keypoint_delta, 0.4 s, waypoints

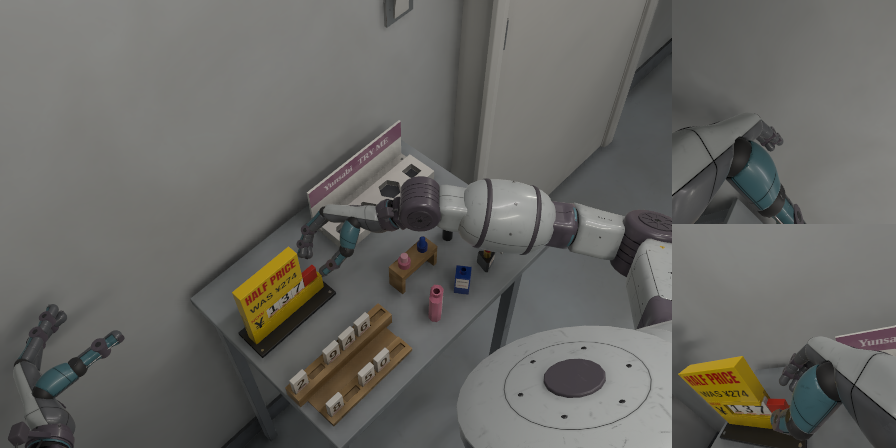R -144 1237 822, -59 62 -52, -66 0 75, 41, tips 21 27 153, 30 89 155, 5 89 154. L -483 973 536, 46 0 89, 86 -22 -45, 119, tips 21 13 152, 30 -130 154, 6 -130 154. Camera 1346, -7 80 59, 100 8 0

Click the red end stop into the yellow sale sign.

R569441505522501475478501525t500482500i500517500m500518500 L501500500
